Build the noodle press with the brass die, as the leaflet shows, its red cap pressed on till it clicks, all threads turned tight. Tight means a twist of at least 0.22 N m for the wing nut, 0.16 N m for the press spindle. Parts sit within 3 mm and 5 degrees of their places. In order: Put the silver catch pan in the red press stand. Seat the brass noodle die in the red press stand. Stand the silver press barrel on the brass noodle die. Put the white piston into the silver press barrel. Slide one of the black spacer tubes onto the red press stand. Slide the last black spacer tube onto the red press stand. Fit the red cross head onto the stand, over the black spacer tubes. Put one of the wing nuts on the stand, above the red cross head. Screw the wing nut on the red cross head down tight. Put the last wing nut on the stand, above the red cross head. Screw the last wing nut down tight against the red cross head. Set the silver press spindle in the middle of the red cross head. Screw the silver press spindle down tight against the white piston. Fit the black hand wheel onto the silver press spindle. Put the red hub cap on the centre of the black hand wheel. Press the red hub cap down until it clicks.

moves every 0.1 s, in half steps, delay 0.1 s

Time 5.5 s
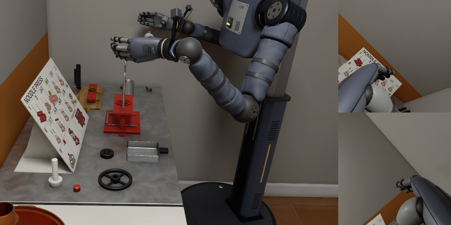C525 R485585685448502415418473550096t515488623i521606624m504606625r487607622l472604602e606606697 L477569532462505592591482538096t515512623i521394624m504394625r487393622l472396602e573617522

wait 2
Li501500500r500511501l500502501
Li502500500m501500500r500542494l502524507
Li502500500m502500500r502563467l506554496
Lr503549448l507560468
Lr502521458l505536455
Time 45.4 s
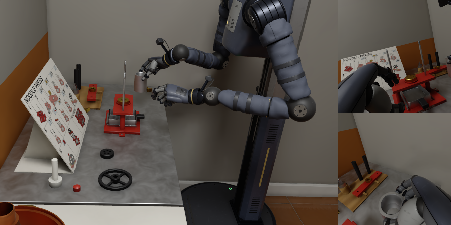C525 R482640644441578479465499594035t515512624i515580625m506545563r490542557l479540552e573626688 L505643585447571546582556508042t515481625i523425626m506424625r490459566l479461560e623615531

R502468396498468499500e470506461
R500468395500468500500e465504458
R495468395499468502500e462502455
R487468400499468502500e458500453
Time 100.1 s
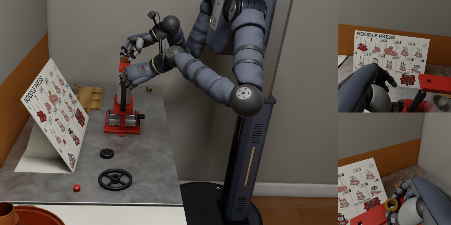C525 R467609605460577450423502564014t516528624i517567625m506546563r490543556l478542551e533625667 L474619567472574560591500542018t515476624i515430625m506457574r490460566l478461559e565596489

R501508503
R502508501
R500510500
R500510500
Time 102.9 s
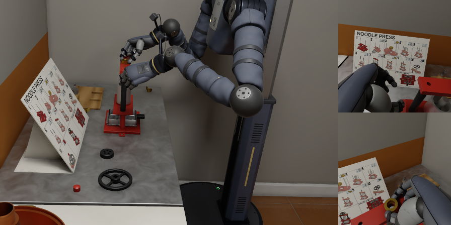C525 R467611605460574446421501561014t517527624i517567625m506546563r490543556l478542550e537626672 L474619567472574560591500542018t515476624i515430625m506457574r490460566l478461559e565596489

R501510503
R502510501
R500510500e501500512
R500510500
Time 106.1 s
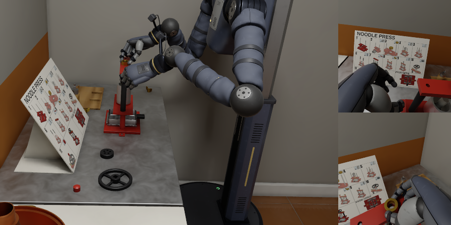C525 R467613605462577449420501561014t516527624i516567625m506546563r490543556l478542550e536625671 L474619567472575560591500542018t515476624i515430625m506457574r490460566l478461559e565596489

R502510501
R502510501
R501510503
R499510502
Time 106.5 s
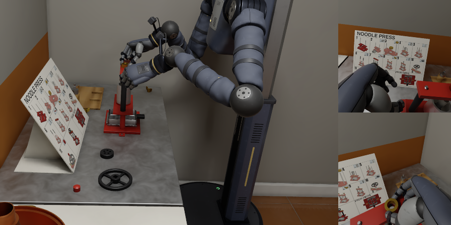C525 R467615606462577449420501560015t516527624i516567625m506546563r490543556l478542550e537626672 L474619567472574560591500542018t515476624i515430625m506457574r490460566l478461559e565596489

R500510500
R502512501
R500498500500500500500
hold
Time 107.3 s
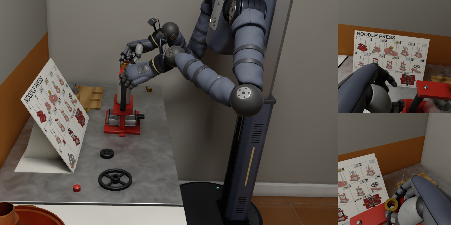C525 R467615606462577449420501560014t517527624i516567625m506546563r490543556l478542550e538626672 L474619567472574560591500542018t515476624i515430625m506457574r490460566l478461559e565596489

R502486501
R502472501
R500464500
R502468501
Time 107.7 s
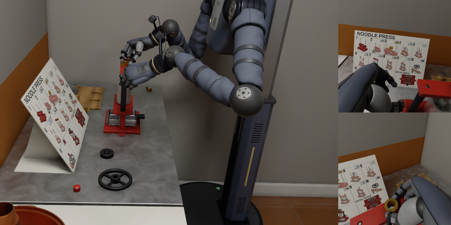C525 R467612605462577449420501560014t516527624i516567625m506546563r490543556l478542550e537625671 L474619567472574560591500542018t515476624i515430625m506457574r490460566l478461559e565596489

R502480501
hold
R500496504500500500500
hold
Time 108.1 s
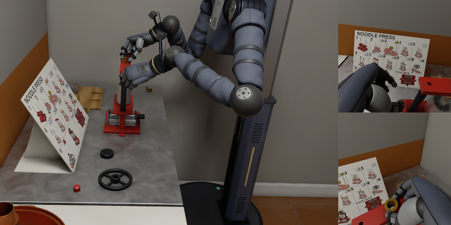C525 R467609605462577449420501560015t516527624i516567625m506546563r490543556l478542550e535625668 L474619567472574560591500542018t515476624i515430625m506457574r490460566l478461559e565596489

hold
R500498500494500504500
R499500502488498505500
R501504503491498505500
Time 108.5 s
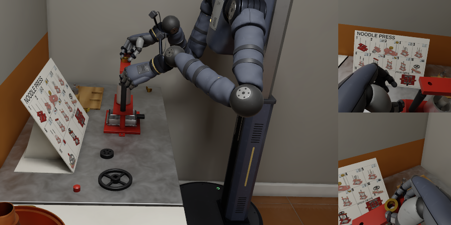C525 R466609605461574446420501560015t516527624i516567625m506546563r490543556l478542550e536625670 L474619567472574560591500542018t515476624i515430625m506457574r490460566l478461559e565596489

R501506503
R500508500
R500510500
R500510500
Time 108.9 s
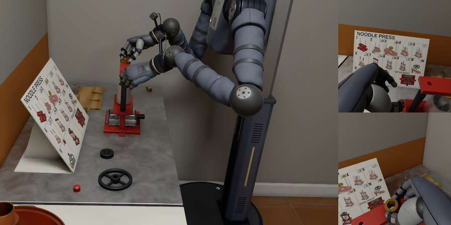C525 R466610606460573445420502560015t516527624i516567625m506546563r490543556l478542550e538626672 L474619567472575560591500542018t515476624i515430625m506457574r490460566l478461559e565596489

R502510501t501525491e502500510
R501508503e502500510
R499508502e502500510
R499508502e498498513
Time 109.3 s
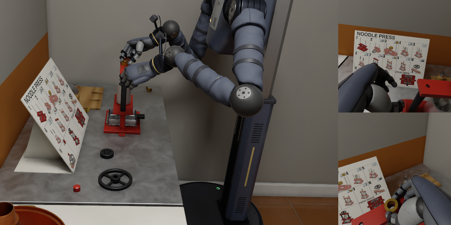C525 R466613605460573444420502560015t515527624i516566625m506546563r490543556l478542550e539626673 L474619567472574560591500542018t515476624i515430625m506457574r490460566l478461559e565596489

R501508503e492496516
Re494498513
hold
hold
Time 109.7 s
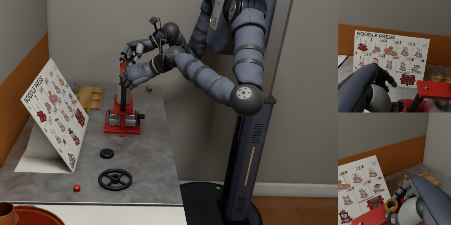C525 R466614606460573445420502560015t515527624i516567625m506546563r490543556l478542550e538625676 L474619567472574560591500542018t515476624i515430625m506457574r490460566l478461559e565596490

hold
R502500501497502501500
hold
R502502501498502499500
R500504500
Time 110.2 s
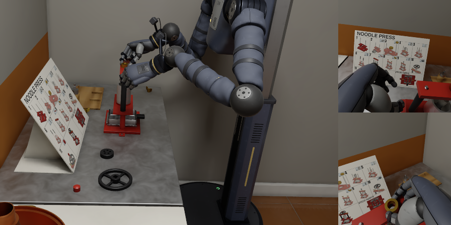C525 R467615605459572444420502560014t515527624i516567625m506546563r490543556l478542550e539625676 L474619567472574560591500542018t515476624i515430625m506457574r490460566l478461559e565596490

R500506500
R501506503
R501510503
R500512500
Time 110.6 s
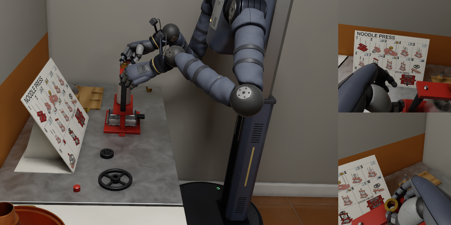C525 R467615606459572444421502561014t516527624i516567625m506546563r490543556l478542550e539625676 L474619567472574560591500542018t515476624i515430625m506457574r490460566l478461559e565596490

R500514500e495500511
R500518500e489496517
R500520500e489496519
R498498499501500498500e504502493
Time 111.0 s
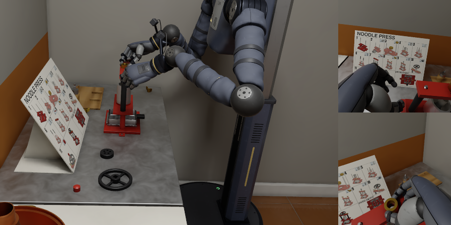C525 R467616606458571444421502561014t517527624i517567625m506546563r490543556l478542550e538625678 L474619567471574560591500542018t515476624i515430625m506457574r490460566l478461559e565596490

R498498499
hold
hold
hold
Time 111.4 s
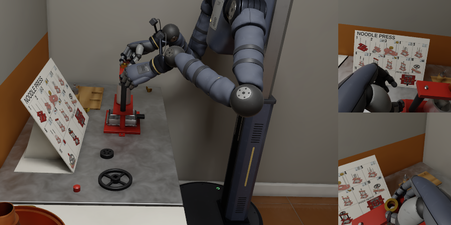C525 R466615605459572444421502561014t516527624i516567625m506546563r490543556l478542550e538625677 L474619567472574560591500542018t515476624i515430625m506457574r490460566l478461559e565596490

hold
R503500499501500498500
hold
hold
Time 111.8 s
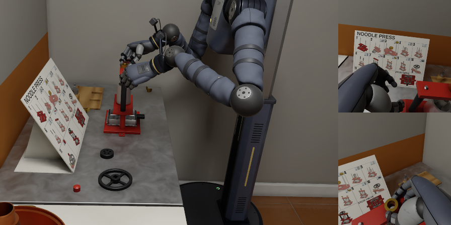C525 R467615605460572444421503561014t515527624i516567625m506546563r490543556l478542550e538625676 L474619567472574560591500542018t515476624i515430625m506457574r490460566l478461559e565596490

hold
hold
hold
hold
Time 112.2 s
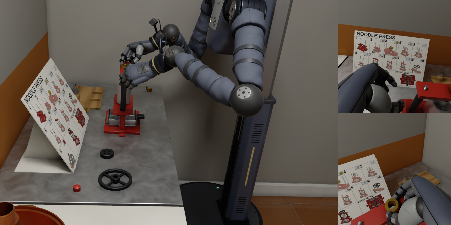C525 R467616605460573444421503561014t515527624i516567625m506546563r490543556l478542550e539625676 L474619567472574560591500542018t515476624i515430625m506457574r490460566l478461559e565596490

R502496501
R502494501
hold
hold
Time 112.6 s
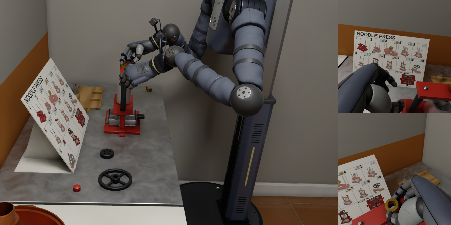C525 R467615605459572444421503561014t515527624i516567625m506546563r490543556l478542550e538625676 L474619567472574560591500542018t515476624i515430625m506457574r490460566l478461559e565596490

hold
R502500501t504525492
R502504501
R503506499
R500506500
R500506500
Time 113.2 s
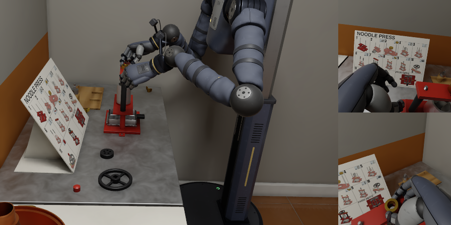C525 R467616605459572444421503561015t515527624i516567625m506546563r490543556l478542550e539625676 L474619567472575560591500542018t515476624i515430625m506457574r490460566l478461559e565596490

R502506501
R502506501
R502506501
R502504501
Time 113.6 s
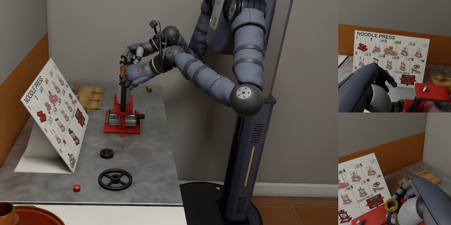C525 R467618605460572444421503561015t515527624i516567625m506546563r490543556l478542550e540625677 L474619567472574560591500542018t515476624i515430625m506457574r490460566l478461559e565596490

hold
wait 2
R500500500t501513497i501487496
Rt499500500i500499500
Rt500499500i500502500
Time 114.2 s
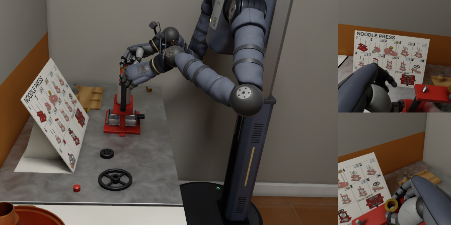C525 R467619605459572444421503561015t515526624i516567625m506546563r490543556l478542550e540625677 L474619567472574560591500542018t515476624i515430625m506457574r490460566l478461559e565596490

Rt500498500i500503500
Rt500497500i500503500
Rt500491500i500507500m500499503r500499502l500499501
Rt500493500i500506500m500499506r500497503l501498505
Rt500496500m500500506r500498506l500499504
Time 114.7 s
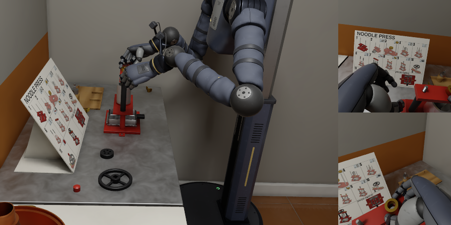C525 R467619605459572444421503561025t515519624i516574625m506545565r490542557l478541551e540625677 L474619567472574560591500542018t515476624i515430625m506457574r490460566l478461559e565596490

Rm500500506r500499504l501498504
Rm500499505l501499504
Rm500499504r500500502l501499504
Rr500500502
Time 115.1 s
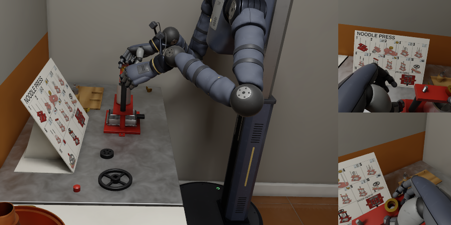C525 R467619605459572444421503561028t515517624i516576625m506544572r490540562l479539557e540625677 L474619567472574560591500542018t515476624i515430625m506457574r490460566l478461559e565596490

Rr500500502
Rm500500501r500500502l500500501
Rr500500502
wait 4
R507484517500502500500 L485484499
R512466535500504500500 L468466498500498500500
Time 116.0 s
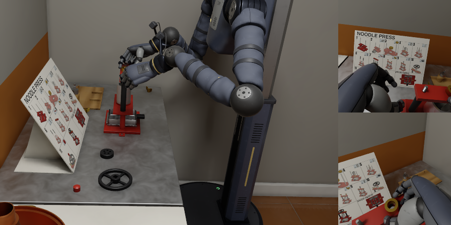C525 R467619605459572444421503561028t515517624i516576625m506544574r490540566l479539560e540625677 L474619567472574560591500542018t515476624i515430625m506457574r490460566l478461559e565596490

R500458554502510501500 L455452496500496500500
R481460566503518499500e480494510 L453450495500496500500
R466466570503524499500e471492508 L455452496
R458472568503524499500 L460458496500498500500
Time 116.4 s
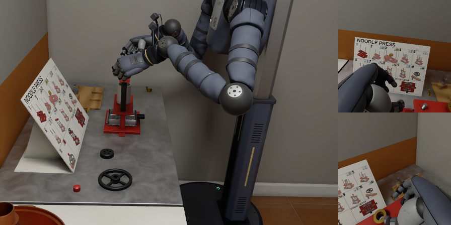C525 R466611616455573448426502567028t515517624i516576625m506544574r490540566l479539560e539625680 L466610566470574560590500544018t515476624i515430625m506457574r490460566l478461559e556596491

R457474566502524501500 L464462496500498500500
R461476561502522501500 L470468497500498500500
R465478554503520499500 L483480498500498500500
R467482549503518499500e472490502
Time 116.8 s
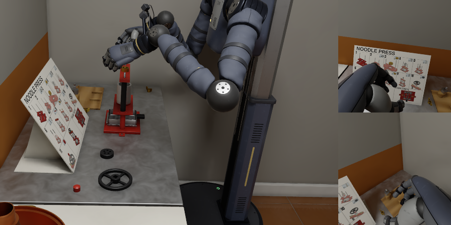C525 R457605630447573457438501578028t515517624i516576625m506544574r490540566l479539560e534623680 L458602565470574560589500545018t515476624i515430625m506457574r490460566l478461559e547595492

R473484542502516501500e473490505
R478486536502514501500e480492504
R488490521502510501500
hold
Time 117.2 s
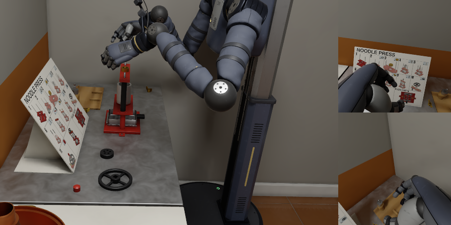C525 R451602640443574465448500585028t515517624i516576625m506544574r490540566l479539560e529622681 L457601565469574559589500546018t515476624i515430625m506457574r490460566l478461559e546595493

R500500500
hold
hold
R501506503498502499500
R502516510496506498500
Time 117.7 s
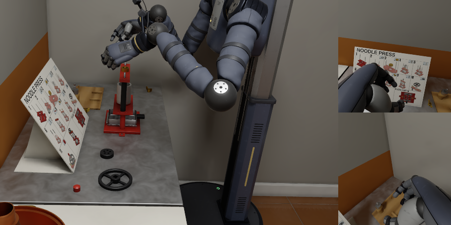C525 R450601641442574466449500586028t515517624i516576625m506544574r490540566l479539560e528621681 L457601565469574559589500546018t515476624i515430625m506457574r490460566l478461559e546595493

R505532522493514496500
R509550536489524495500e554518491
R515568547487530494500e572522484
R525584559488536492500e586522484
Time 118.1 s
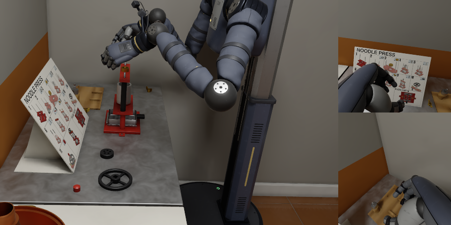C525 R452610647440574469461507592028t515517624i516576625m506544574r490540566l479539560e539625679 L457601565469574559589500546018t515476624i515430625m506457574r490460566l478461559e546595493

R538598572491542491500e596518485
R554606582493546492500e608512484
R570610590498548490500e613504484
R585608595503548490500e613496482
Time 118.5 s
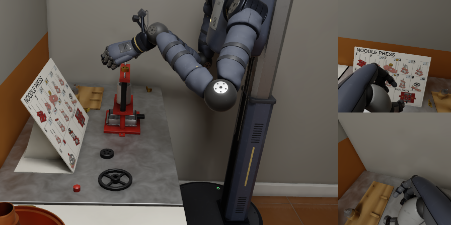C525 R459628661438576481487515598028t515517624i516576625m506544574r490540566l479539560e555627677 L457601565469574559589500546018t515476624i515430625m506457574r490460566l478461559e546595493

R597602597505546489500e611488483
R605590591510542489500e604480484
R605576582512536490500e592476485
R598560572513528491500e579474488
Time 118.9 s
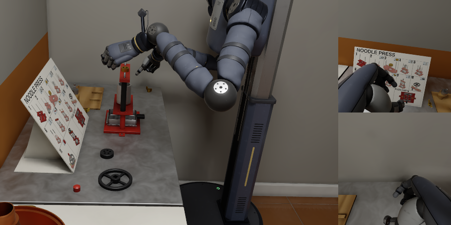C525 R479650682441580504521511597028t515517624i516576625m506544574r490540566l479539560e579625674 L457601565469574559589500546018t515476624i515430625m506457574r490460566l478461559e546595493

R585546559512522493500e563476489
R564530542510516494500e545482491
R540518524506510496500
R517506511
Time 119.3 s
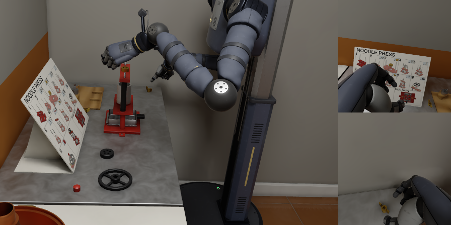C525 R498660695447582520537502593028t515517624i516576625m506544574r490540566l479539560e593620672 L457601565469574559589500546018t515476624i515430625m506457574r490460566l478461559e546595493

R503500504501502498500
R500500500
hold
hold
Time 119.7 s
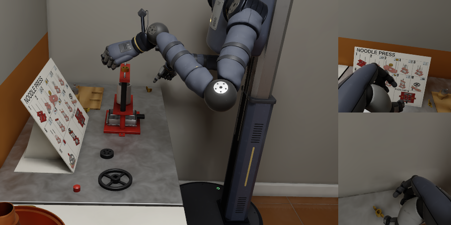C525 R500661697448583522540500592028t515517624i516576625m506544574r490540566l479539560e594619671 L457601565469574559589500546018t515476624i515430625m506457574r490460566l478461559e546595493

hold
R496522498t500505500i499496500e492502516
R492544498e482506533
R480552504500502500500t500501500i499500500e467510549
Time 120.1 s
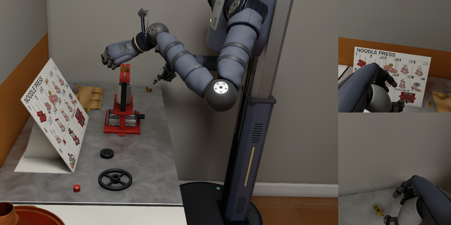C525 R499664696449583522540500592025t515519624i515574625m506544574r490540566l479539560e594620672 L457601565469574559589500546018t515476624i515430625m506457574r490460566l478461559e546595493

R471548510t501507499i501493499m500500499r500500499l500500499e455512556 L499500502
R466540515t500501500i500498500m499500500r500500501l501500500e453510551
R469532514t500508499i501492499m500500499r500500499l500500499e461508530
R475524510t500498500i500501500m500500501r500500501l500500501
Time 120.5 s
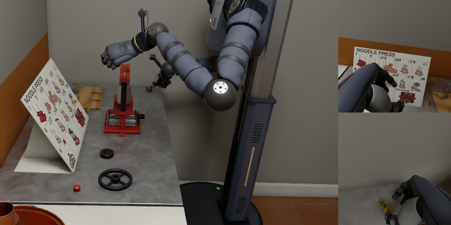C525 R493674698449583523540500591018t515524624i515570625m506544574r490540566l479539559e585622683 L457601566469574559589500546018t515476624i515430625m506457574r490460566l478461559e546595493

R481520506
R489512504
hold
hold
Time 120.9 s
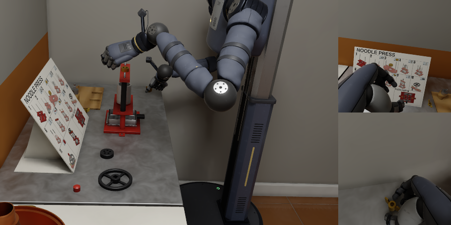C525 R490678700449583523540500591020t515522624i515571625m506544575r490540566l479539560e580623684 L457601565469574559589500546018t515476624i515430625m506457574r490460566l478461559e546595493

hold
Rt500504500i500497500
hold
Rt500504500
Rt500503500i500497500
Rt500503500
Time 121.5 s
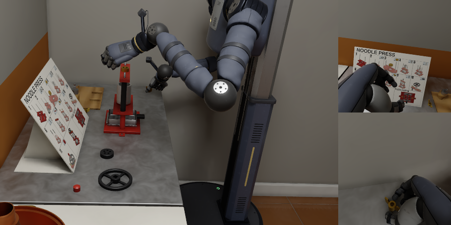C525 R490678700449583523540500591015t515526624i516568625m506544575r490540566l479539560e580623684 L457601565469574559589500546018t515476624i515430625m506457574r490460566l478461559e546595493

Rt499503500i499497500
Rt499503500i499497500
Rt500503500i500497500
Rt500503500i500496500
Rt500503500
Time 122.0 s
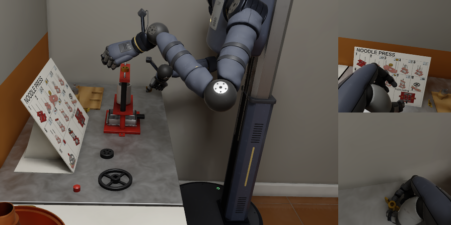C525 R490678700449583523540500591009t515530624i515564625m506544575r490540566l479539560e580623684 L457601565469574559589500546018t515476624i515430625m506457574r490460566l478461559e546595493

Rt500503500i500496500
Rt500499500i500499500l500500499
Rt501505498i501494498m500500498r500500499
Rt501511497i502490497m500500497r500500497l501500497
